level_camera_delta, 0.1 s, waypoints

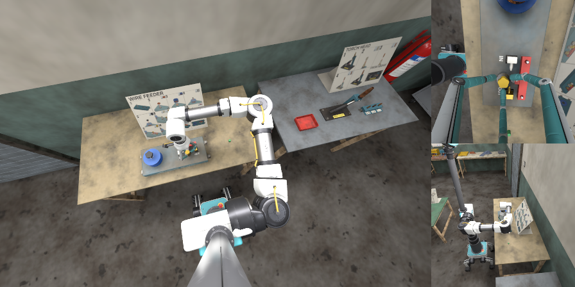R -169 887 285, 0 100 0, 23 0 97, 36, tips 0 -24 200, 21 12 199, -21 12 200. Base. Camera 976, 0 93 36, 100 0 0

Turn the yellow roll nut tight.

R500501500500500500491t500505500i496498500m505497500 B500499500
